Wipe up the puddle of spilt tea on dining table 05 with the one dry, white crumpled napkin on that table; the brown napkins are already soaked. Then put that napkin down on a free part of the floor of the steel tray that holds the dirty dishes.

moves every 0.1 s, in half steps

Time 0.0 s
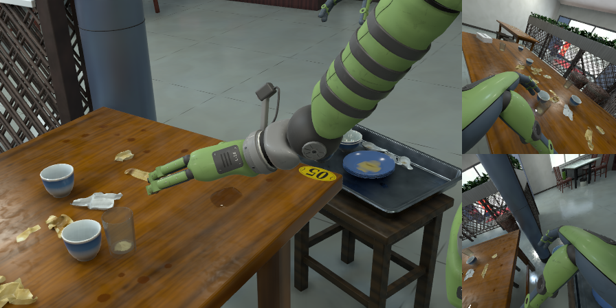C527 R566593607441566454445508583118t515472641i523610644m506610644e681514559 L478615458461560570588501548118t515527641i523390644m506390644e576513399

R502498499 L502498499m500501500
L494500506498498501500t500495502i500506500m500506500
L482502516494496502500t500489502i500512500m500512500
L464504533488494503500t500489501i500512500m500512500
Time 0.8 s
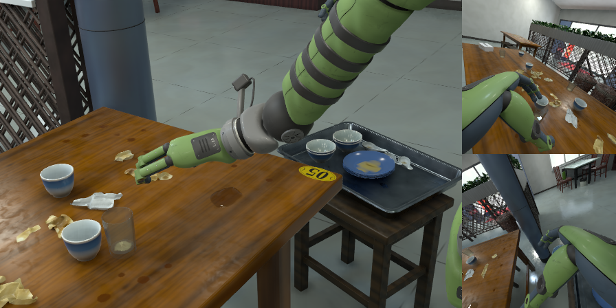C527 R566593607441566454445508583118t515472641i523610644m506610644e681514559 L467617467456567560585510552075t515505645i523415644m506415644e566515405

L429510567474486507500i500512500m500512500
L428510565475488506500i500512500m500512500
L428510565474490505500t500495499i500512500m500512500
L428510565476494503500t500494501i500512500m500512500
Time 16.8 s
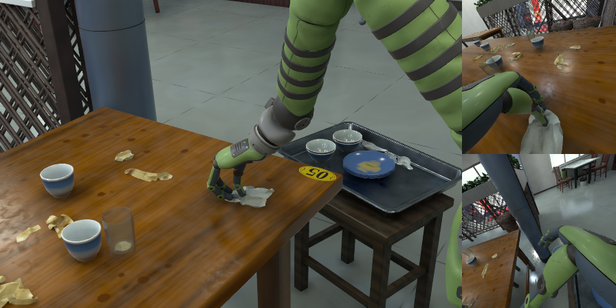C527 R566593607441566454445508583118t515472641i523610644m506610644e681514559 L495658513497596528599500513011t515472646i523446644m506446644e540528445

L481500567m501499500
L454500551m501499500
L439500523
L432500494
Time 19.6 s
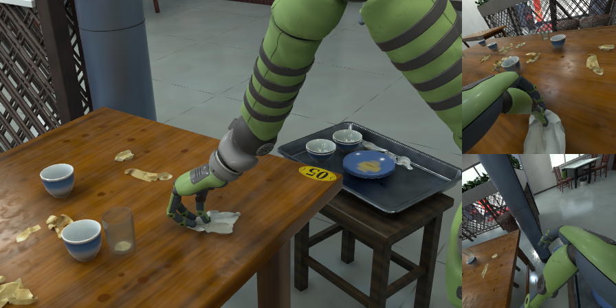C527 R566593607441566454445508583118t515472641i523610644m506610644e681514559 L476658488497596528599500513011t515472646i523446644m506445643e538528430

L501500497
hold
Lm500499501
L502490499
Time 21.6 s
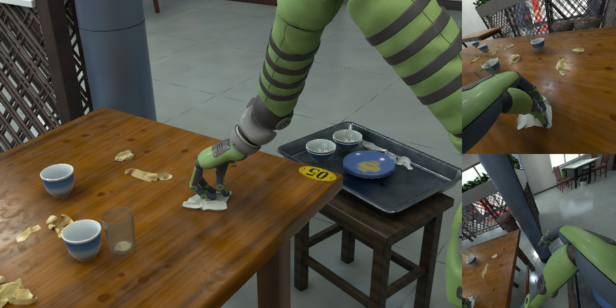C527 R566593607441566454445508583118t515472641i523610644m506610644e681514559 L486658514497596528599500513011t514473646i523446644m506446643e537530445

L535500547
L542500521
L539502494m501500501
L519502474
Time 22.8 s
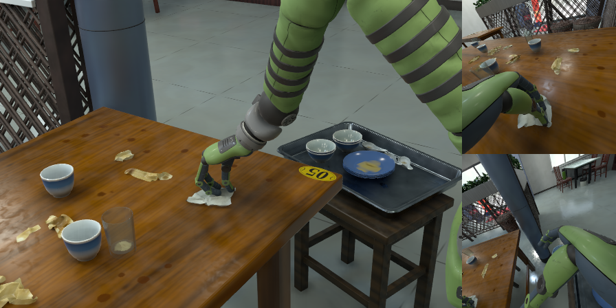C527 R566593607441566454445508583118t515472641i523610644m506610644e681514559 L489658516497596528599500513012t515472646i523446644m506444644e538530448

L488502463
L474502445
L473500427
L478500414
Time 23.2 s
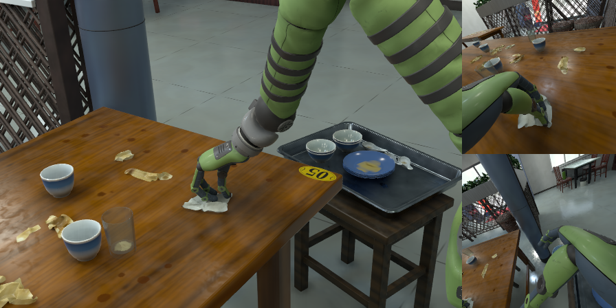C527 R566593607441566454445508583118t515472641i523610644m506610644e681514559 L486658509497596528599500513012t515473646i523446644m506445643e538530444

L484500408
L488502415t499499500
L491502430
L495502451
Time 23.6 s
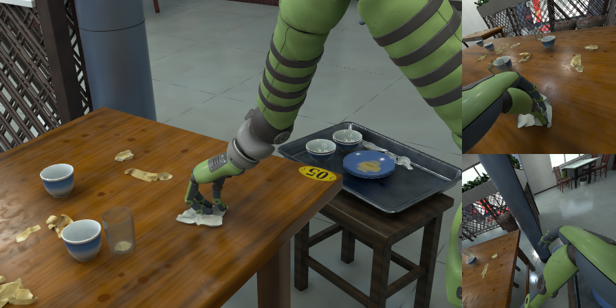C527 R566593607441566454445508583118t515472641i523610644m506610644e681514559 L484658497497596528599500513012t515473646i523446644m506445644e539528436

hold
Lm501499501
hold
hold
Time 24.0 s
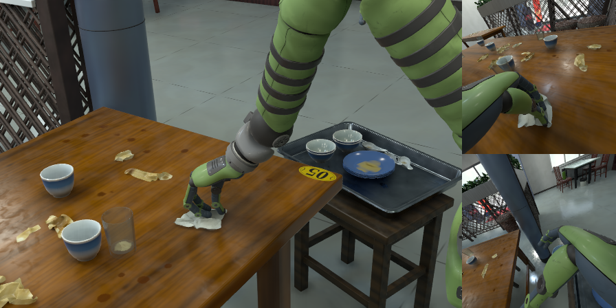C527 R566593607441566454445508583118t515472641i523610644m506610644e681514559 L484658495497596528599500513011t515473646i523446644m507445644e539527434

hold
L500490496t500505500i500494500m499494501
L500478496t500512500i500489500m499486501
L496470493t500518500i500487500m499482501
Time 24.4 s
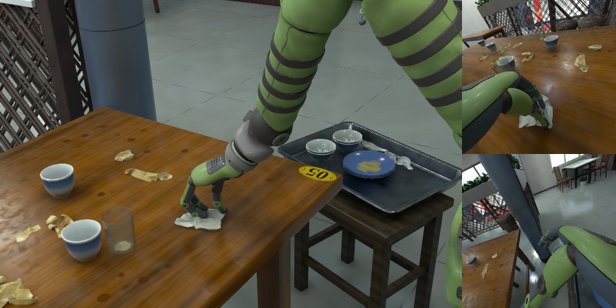C527 R566593607441566454445508583118t515472641i523610644m506610644e681514559 L484657495497596528599500513029t515480647i523438644m506435645e540527434

L490468492t500511500m500490500
L480476487t500504500m500499499
L472486482t500499500
L469500482
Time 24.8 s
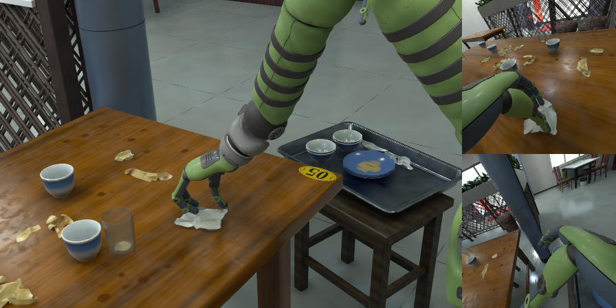C527 R566593607441566454445508583118t515472641i523610644m506610644e681514559 L481654493497596528599500513041t515488647i523432644m506431644e542525432

L473510484m500501500
L482518487
L490524492
L497522495
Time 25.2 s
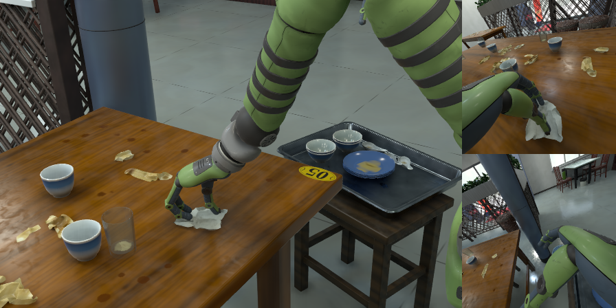C527 R566593607441566454445508583118t515472641i523610644m506610644e681514559 L478656491497596528599499513041t515487647i523432644m506431644e540527432

L499520498
hold
hold
L502502499
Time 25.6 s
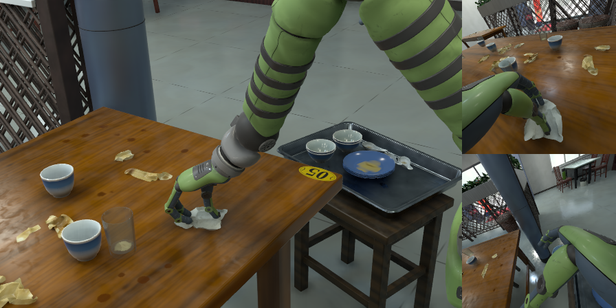C527 R566593607441566454445508583118t515472641i523610644m506610644e681514559 L477658491497596528599500513041t515487646i523432644m506432643e538528432

hold
Lt500499500
hold
Lt500497500i500503500m500502500
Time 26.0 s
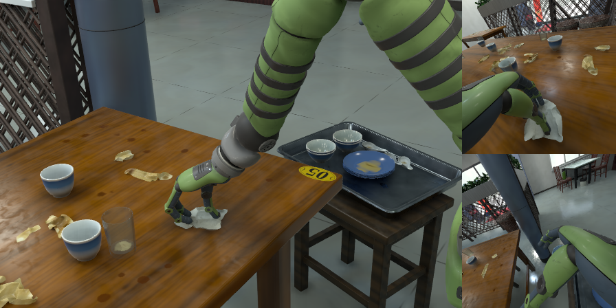C527 R566593607441566454445508583118t515472641i523610644m506610644e681514559 L477658491497596528599500513040t515487646i523432644m506432643e538528432

L502502499t500495500i500505500m500504500
L502504499t500495500i500505500
Lt500495500i500505500m500504500
Lt500495500i500505500m500504501
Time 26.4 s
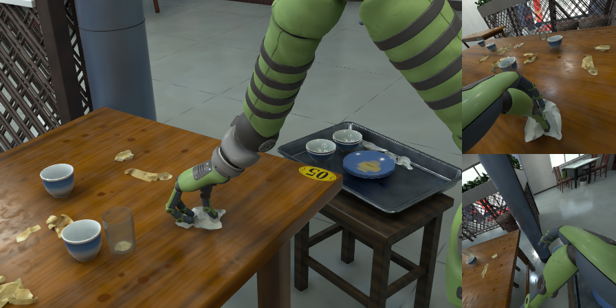C527 R566593607441566454445508583118t515472641i523610644m506610644e681514559 L477658491497596528599500513030t515482647i523438644m506436643e538528432

Lt500495500i500505500m500504501
L502502499t499495500i500505500m500504501
Lt499495500i500505500m500505500
Lt499495500i500505500m500505500
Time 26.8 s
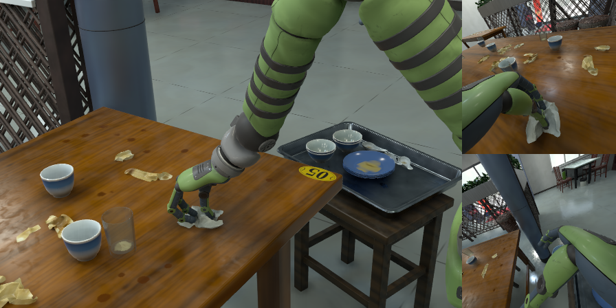C527 R566593607441566454445508583118t515472641i523610644m506610644e681514559 L477658491496596528599500513021t515478647i523444644m506440644e538528433

Lt500495500i500505500m500505500
Lt500495500i500505500m500505500
Lt500495500i500506500
Lt500495500i500506500m500504501
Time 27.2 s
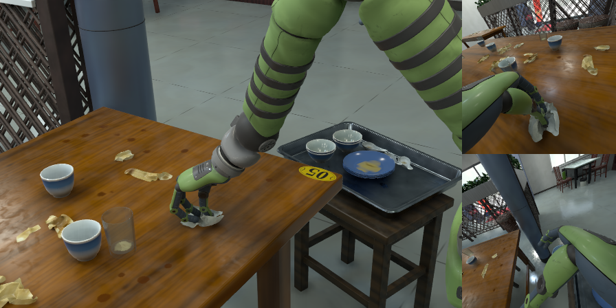C527 R566593607441566454445508583118t515472641i523610644m506610644e681514559 L477658491497596528599500513011t515474646i523451644m506445643e538528433

L501504497t500495500i500506500m500504501
Lt500495499i500506499m500505500
L503504498t500495499i500505499m500505500
Lt500495499m500505500
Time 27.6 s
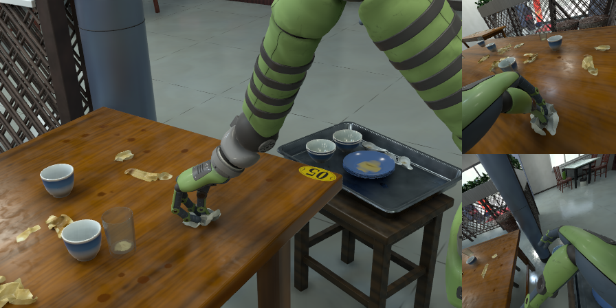C527 R566593607441566454445508583118t515472641i523610644m506610644e681514559 L477658491497596528599500513001t515470646i524456645m506451643e538528432

Lt500501500i499502499m500504500
Lm500505500
hold
Lm500504500
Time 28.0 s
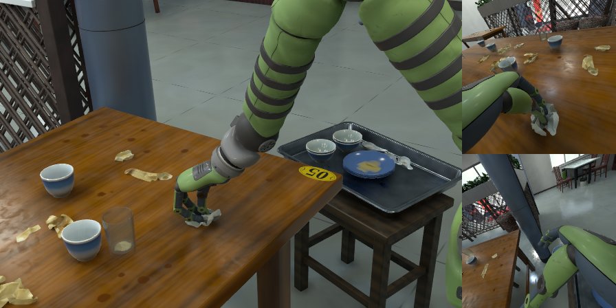C527 R566593607441566454445508583118t515472641i523610644m506610644e681514559 L477658491496596528599500513000t515471646i524456645m506456643e538528432

Lt500497500i499504498m499500500
Lt500490500i498507497m499501499
Lt501485499i497509495m500503498
L502504499t501484499i497510495
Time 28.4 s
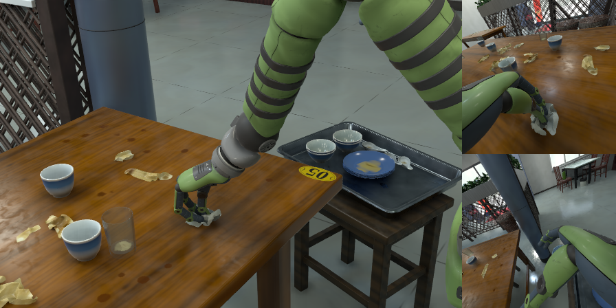C527 R566593607441566454445508583118t515472641i523610644m506610644e681514559 L477658491497596528599500513000t515470646i524457644m506456643e538528432

Lt501484499
Lm499504498
Lt501484499
Li496509496
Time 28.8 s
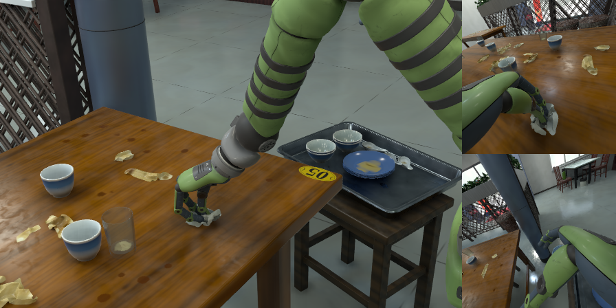C527 R566593607441566454445508583118t515472641i523610644m506610644e681514559 L477658492497596528599500513000t515470646i524458644m506456643e538528433

hold
hold
L504486500
L509466504
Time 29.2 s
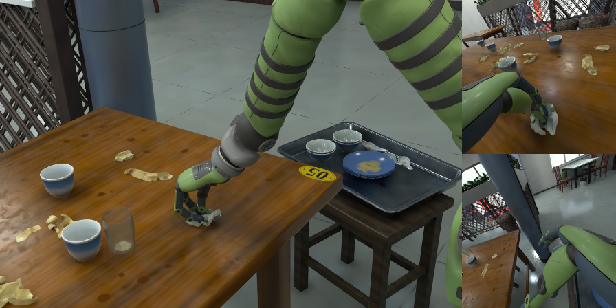C527 R566593607441566454445508583118t515472641i523610644m506610644e681514559 L478658492497596528599499513000t514470646i523458644m506456643e538528433

L519440514
L530418528501502502500
L551416550500510504500
L573426570502520506500
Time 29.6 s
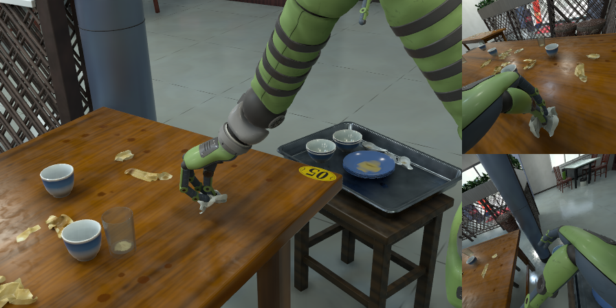C527 R566593607441566454445508583118t515472641i523610644m506610644e681514559 L482647496496596528599501511000t514470646i523457644m506456643e545523431

L592446588500528507500
L601464599501530509500
L607478605501532509500
L608484606501532509500
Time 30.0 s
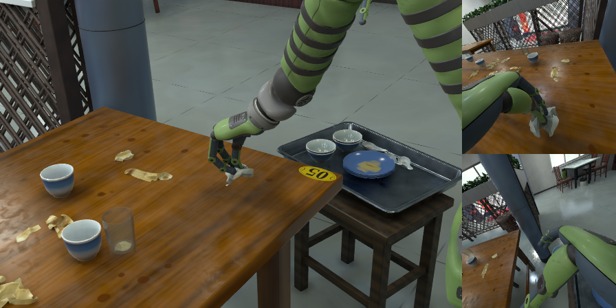C527 R566593607441566454445508583118t515472641i523610644m506610644e681514559 L495642509496596529600505497000t514470646i523457644m506456643e551520433

L606488603501534509500
L602490601502536511500
L601492599503540512500
L602496601503544512500
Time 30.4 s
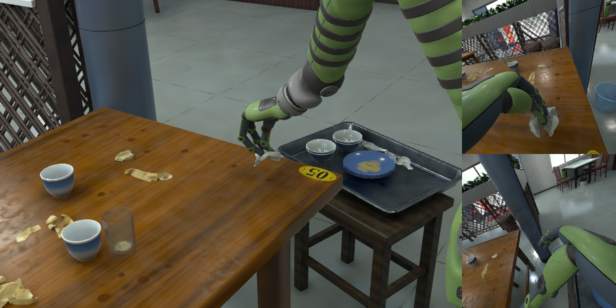C527 R566593607441566454445508583118t515472641i523610644m506610644e681514559 L513640527497595530596511476000t514469646i523457644m506456643e552519439

L605498601504546514500
L607498605502548515500
L608498606502548515500
L608498606502548515500e496518564
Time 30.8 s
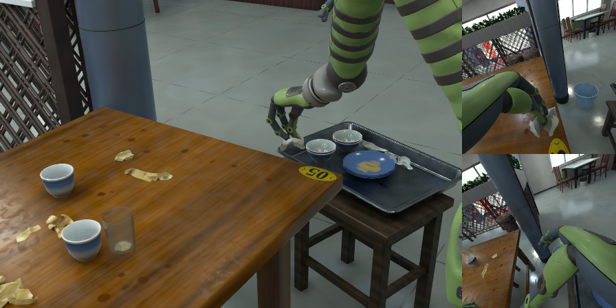C527 R566593607441566454445508583118t515472641i523610644m506610644e681514559 L529640543497595532586518453000t514469646i523457644m506456643e553521448

L609502608501550513500
L608506606504550514500
L608512606504550514500
L607520605504550514500
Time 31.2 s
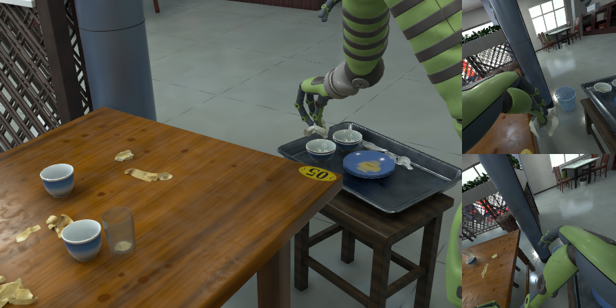C527 R566593607441566454445508583118t515472641i523610644m506610644e681514559 L545641560498594533570525433000t514469646i523457644m505456643e552524459

L606530603502548515500
L603542602502548515500
L601554599503542512500
L599564596502538511500
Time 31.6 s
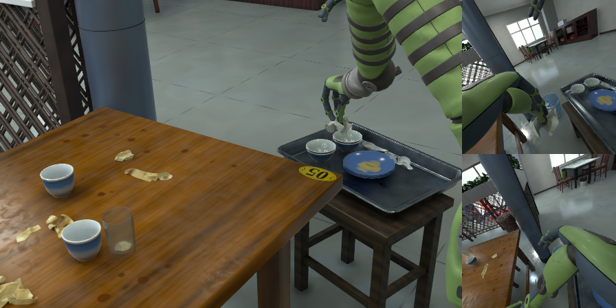C527 R566593607441566454445508583118t515472641i523610644m506610644e681514559 L561648576499594534549530418000t514469646i523457644m505456643e553531473

L594574592503528508500e506578610
L589584588502520506500e515586612
L583594582502514503500e517594612
L580602577502510503500e524600608
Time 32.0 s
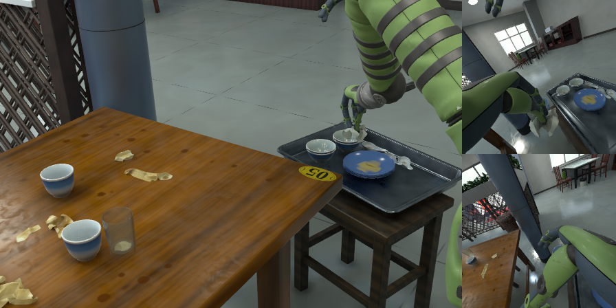C527 R566593607441566454445508583118t515472641i523610644m506610644e681514559 L575661590500594535539532413000t514469646i523457644m505456643e555543490

L574610571502510503500
L572614568502508503500
L567618564501510502500
L566620562501508502500
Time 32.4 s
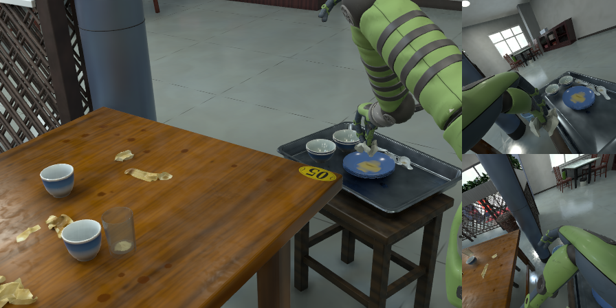C527 R566593607441566454445508583118t515472641i523610644m506610644e681514559 L586678600501594535534532412000t514469646i523457644m505456643e560559505

L563622562501508502500
L563624562502508503500
L563624562502508503500
L565624561502510503500e550634556
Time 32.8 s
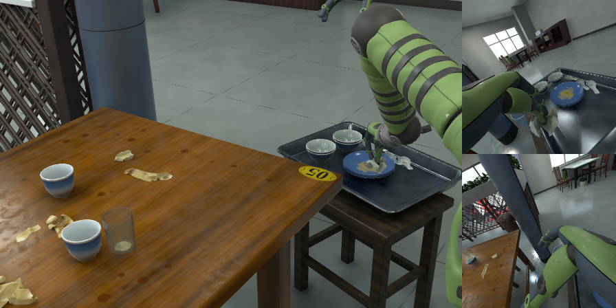C527 R566593607441566454445508583118t515472641i523610644m506610644e681514559 L595697610501594535530533411000t514469646i523457644m505456643e567577517

L565622561502510503500
L565620561
L557610556501508502500
L551598550501506502500
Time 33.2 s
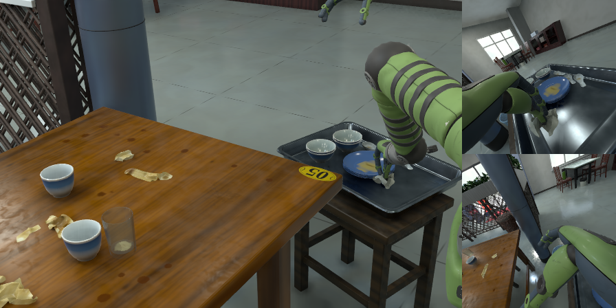C527 R566593607441566454445508583118t515472641i523610644m506610644e681514559 L605716619501594535526533409000t514469646i523457644m505456643e576597524

L542580540501506502500
L534562531
L524544523503504501500
L517530515
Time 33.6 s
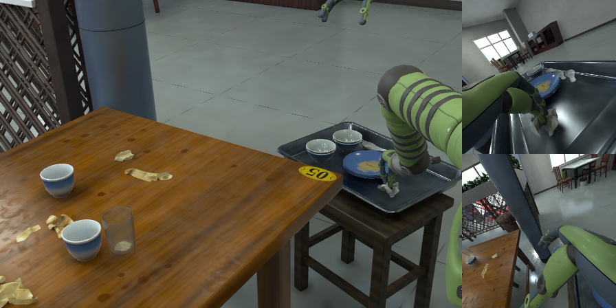C527 R566593607441566454445508583118t515472641i523610644m506610644e681514559 L610726625501594535523534409000t514469646i523457644m505456643e584610525

hold
L505506504
hold
hold
